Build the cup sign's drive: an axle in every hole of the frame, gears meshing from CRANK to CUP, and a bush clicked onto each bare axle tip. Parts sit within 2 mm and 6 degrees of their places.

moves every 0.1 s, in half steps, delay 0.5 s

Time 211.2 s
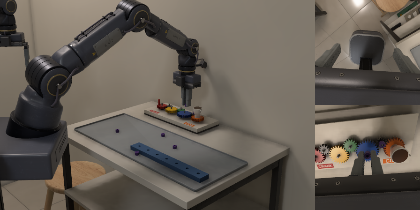C519 R528638646500600499566500425013e479542596 L358598651500600500600500502110e316508592

R487514487
R493514492
R497514498
R498514499
R498512499
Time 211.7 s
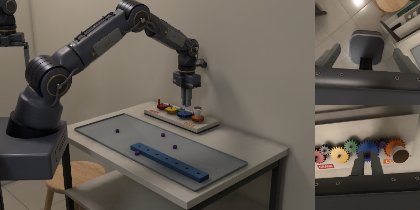C519 R528638645500600500566500425013e479542596 L358598651500600500600500502110e316508592

R498510496
R497504498
hold
hold
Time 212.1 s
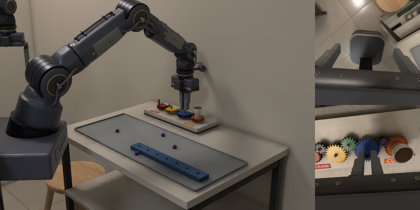C519 R526642644500600500566500425013e479543596 L358598651500600500600500502110e316508592

R498500499
R498500499500500500514
hold
hold
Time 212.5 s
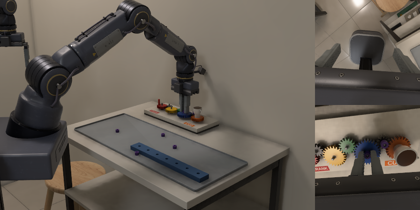C519 R526644644500600500566500425013e480543596 L358598651500600500600500502110e316508592

hold
hold
hold
R498494499
R498484499
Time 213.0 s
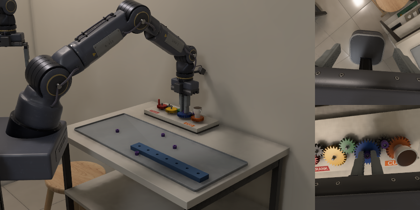C519 R526644644500600499566500425021e480543596 L358598651500600500600500502110e316508592

R495474494
R482468471e493464469
R466470443e487446455
R453480420
R444490409
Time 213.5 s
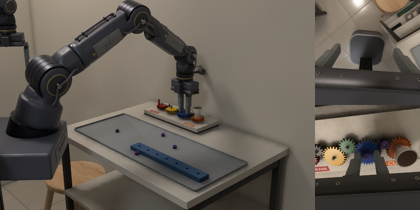C519 R526644644500600499566500425027e480543596 L358598651500600500600500502110e316508592

R441496406
R443502407
R446514413
R452526425
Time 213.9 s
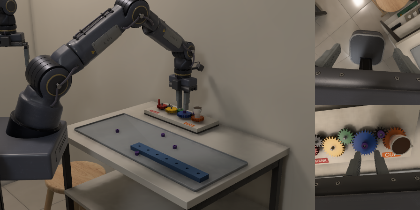C519 R523639639500600500566500425027e478536591 L358598651500600500600500502110e316508592

R466536446
R482538471
R493526487
hold
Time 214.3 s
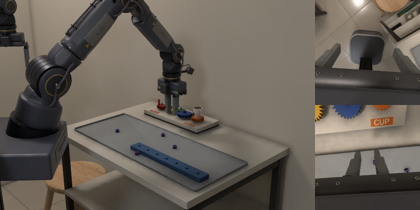C519 R511638620500600500566500425027e472524580 L358598650500600500600500502110e316508592

hold
hold
R497516500
R497534500
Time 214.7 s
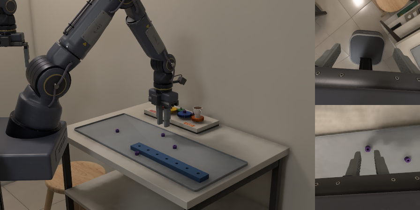C519 R504645608500600500566500425027e472522577 L358598651500600500600500502110e316508592

R498536499
R500524497
R497512498
R498504499
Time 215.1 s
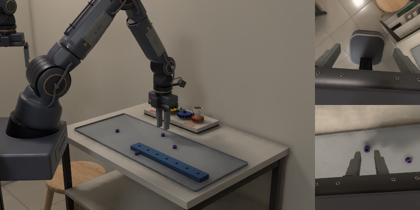C519 R504646608500600500566500425027e472523577 L358598651500600500600500502110e316508592

hold
hold
R498496499503500500473
hold
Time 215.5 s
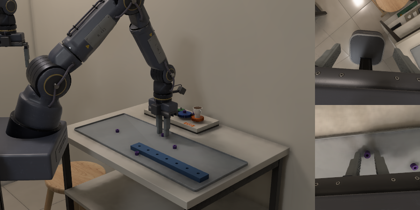C519 R504653608500600499566500425027e475527580 L358598651500600500600500502110e316508592

R497498498500500500500
hold
hold
hold
R500496497
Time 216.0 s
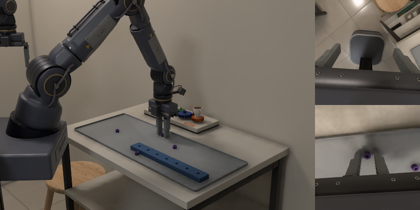C519 R504654608500600500566500425027e476527580 L358598651500600500600500502110e316508592

R498484499
R500468500
R503444510
R508428522
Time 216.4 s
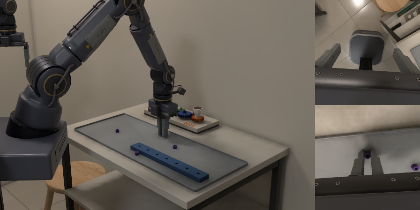C519 R504654608500600500566500425013e475527580 L358598651500600500600500502110e316508592

R521430552
R532446576
R540470595
R543486602
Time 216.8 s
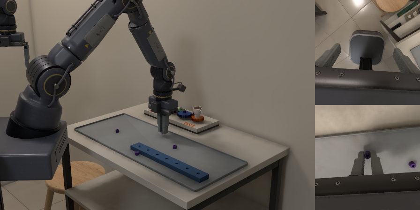C519 R504649608500600500566500425013e474525579 L358598651500600500600500502110e316508592

R543496602
R542498599
R541500598
R537500589
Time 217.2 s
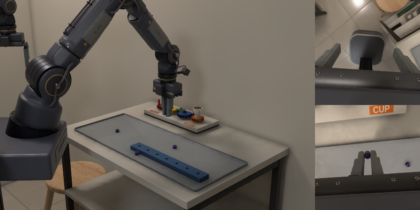C519 R511636623500600500566500425013e472524582 L358598651500600500600500502110e316508592

R530504572
R522506550
R510502526
R502498507
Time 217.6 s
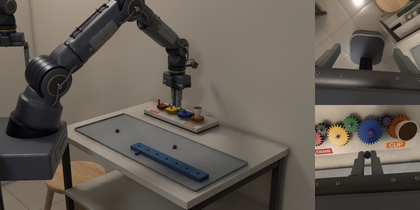C519 R520636644499600499566500425013e476536594 L358598651500600500600500502110e316508592

hold
hold
R493504492
R487510487e504494488
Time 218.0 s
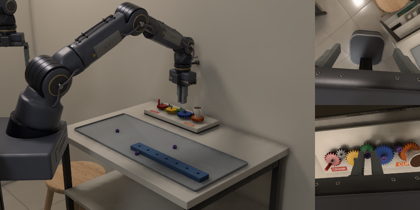C519 R525638656499600500566500425013e478546601 L358598651500600500600500502110e316508592

R488514486
R493514492
R497514498
R498512499
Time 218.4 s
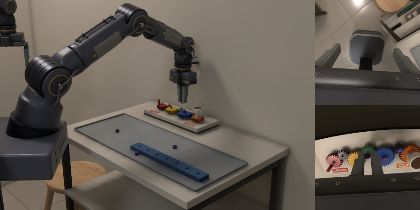C519 R525638656500600500566500425013e478547602 L358598651500600500600500502110e316508592

R497510498
R497510498
R498506499
hold
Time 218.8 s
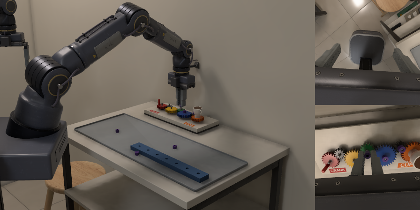C519 R523641654500600500566500425013e479546600 L358598650500600500600500502110e316508592

hold
R497500498500500500514
hold
hold
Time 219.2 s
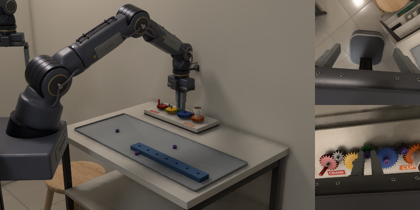C519 R523644654500600500566500425013e479547601 L358598651500600500600500502110e316508592

hold
hold
hold
R500494497
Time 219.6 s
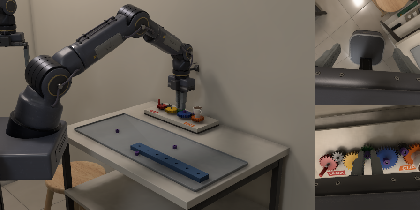C519 R523644654500600500566500425013e479548601 L358598651500600500600500502110e316508592

R500484497
R498472493
R493464469500504500500
R490464441500510500500
R488474415500512500500
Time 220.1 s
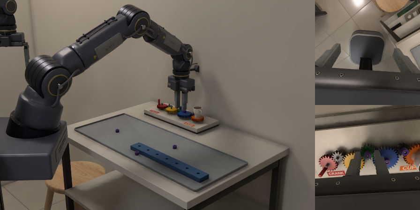C519 R523644654500600500566500425027e479548601 L358598651500600500600500502110e316508592

R487486399500512500500
R486494391500514500500
R486496391500514500500
R484498391500512500500
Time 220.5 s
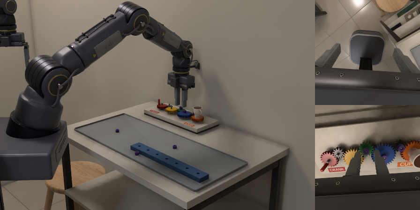C519 R523640652500600500565500424027e478544599 L358598651500600500600500502110e316508592

R484498394500512500500
R485498392500512500500
R486498391500512500500
R485500392500512500500
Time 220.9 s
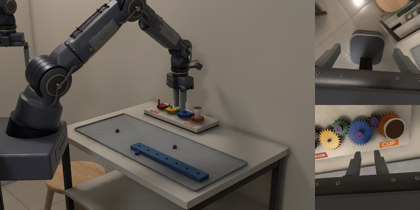C519 R520636633500600500558500419027e476531587 L358598650500600500600500502110e316508592

R486504395500514500500
R486518401499514502500
R490532416499512502500
R490542444500510500500
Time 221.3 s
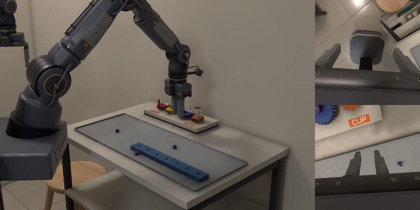C519 R517636610500600500550500414027e472523576 L358598651500600500600500502110e316508592

R495540471500508500500
R497524490
R498508496500502500500
hold
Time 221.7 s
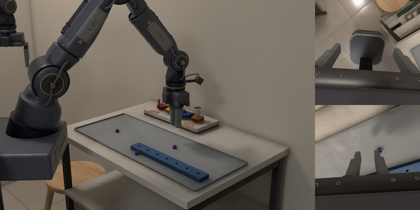C519 R515638589500600500542500409027e470518568 L357598650500600500600500502110e316508592

hold
R498516499
R498534499
R498538499
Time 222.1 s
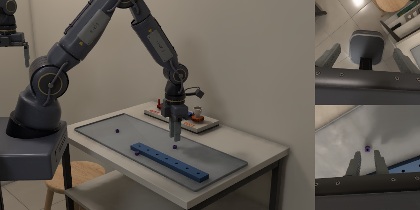C519 R514646581499600500537500407027e473521567 L358598651500600500600500502110e316508592

R498526499498498499500
R498514499
hold
hold
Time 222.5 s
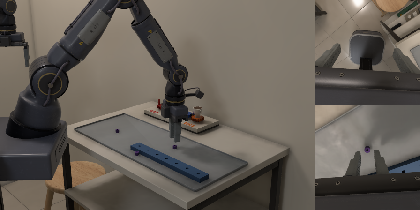C519 R514647581500600500537500407027e474522568 L357598651500600500600500502110e316508592

hold
R497498498500500500473
hold
hold
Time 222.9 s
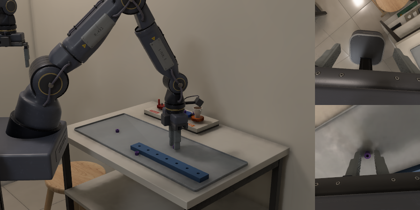C519 R514654581500600500537500407027e478526570 L358598651500600500600500502110e316508592

hold
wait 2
R500490497
R500476497
R499456504
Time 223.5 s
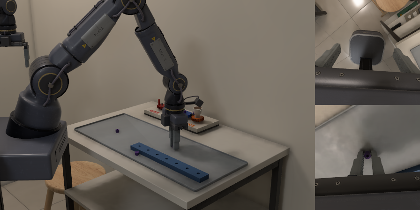C519 R513654581500600499537500407012e478526570 L358598651500600500600500502110e316508592

R498434516e465464486
R499428540
R502438570
R502458595
R501478610
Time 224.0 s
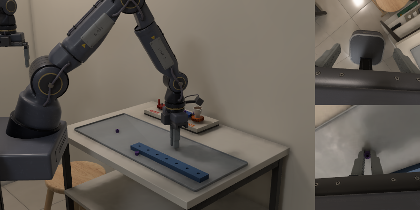C519 R514652581500600499537500407012e477525569 L358598651500600500600500502110e316508592

R500494611
R500498614503500500500
R501498612
R503498614
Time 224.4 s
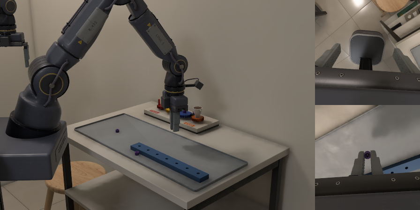C519 R514637592500600499537499407012e469519571 L357598650500600500600500502110e316508592

R501498612
R500498614
R501500610
R502500605
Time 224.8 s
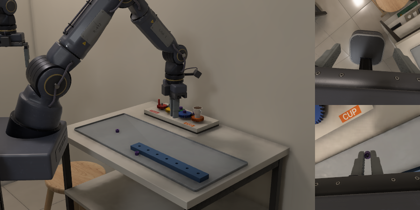C519 R515636613500600499537500407012e471522578 L358598651500600500600500502110e316508592

R501502587
R500504566
R499504540
R499502514
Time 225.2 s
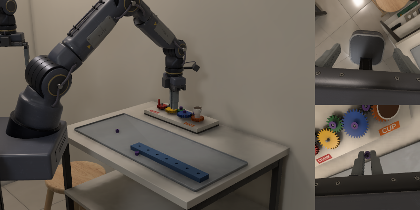C519 R515636637500600500537500407012e473530591 L358598651500600500600500502110e316508592

R499498502
hold
hold
R491504495
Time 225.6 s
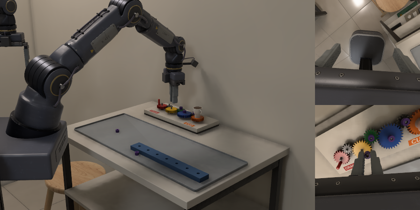C519 R516637656500600500537500407012e473540602 L358598651500600500600500502110e316508592

R485510491
R485514491
R491514495
R495514496e507510501
R497512498e510512500
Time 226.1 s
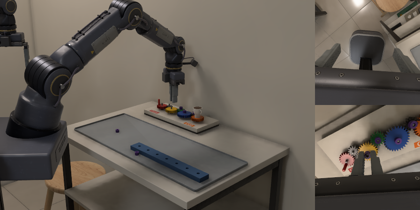C519 R516637658500600500537500407012e473542603 L358598651500600500600500502110e316508592

R498512499
R498512499
R498506499
hold
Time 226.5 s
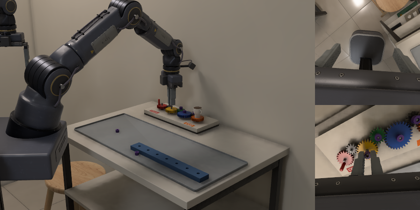C519 R513641657500600500537500407012e473542603 L358598651500600500600500502110e316508592

hold
R498498499500500500515
hold
hold
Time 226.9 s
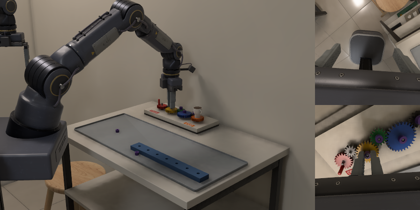C519 R513644657500600500537500407012e474543603 L358598651500600500600500502110e316508592

hold
hold
hold
R497490498
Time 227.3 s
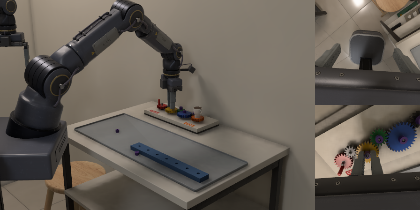C519 R513644657500600500537500407012e474543603 L358598651500600500600500502110e316508592

R498478496
R492468481500498500500
R481464452500494500500
R472468422500490500500
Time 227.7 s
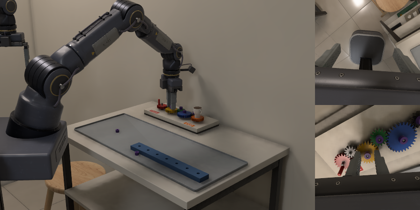C519 R513644657500600500537500407027e474543603 L358598651500600500600500502110e316508592

R463480401500490500500
R458492388500490500500
R457496386500490500500
R457498386500488500500
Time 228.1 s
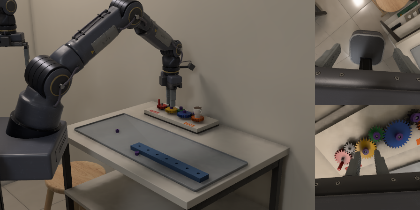C519 R512640655500600500538500408027e473540602 L358598651500600500600500502110e316508592

R457498386499488502500
R459498387499490502500
R459498387500490500500
R456498387498490499500
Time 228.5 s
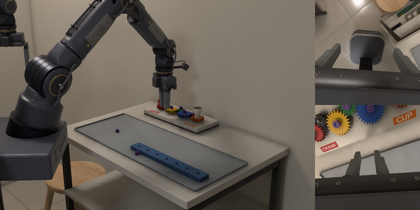C519 R505636635500600501545500411027e470527590 L358598650500600500600500502110e316508592

R458498388497488500500
R457498386499488502500
R457500386500490500500
R461510394500490500500
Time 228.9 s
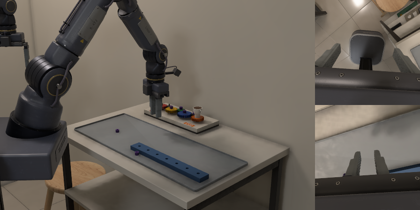C519 R497636611500600501552501415027e465517576 L358598651500600500600500502110e316508592

R464524403500490500500
R472538425499490502500
R481546452499490502500
R492538478
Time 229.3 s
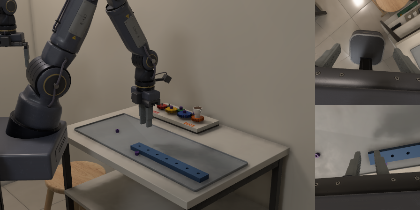C519 R487636585500600500559500420027e456509563 L358598650500600500600500502110e316508592

hold
hold
hold
R500516497
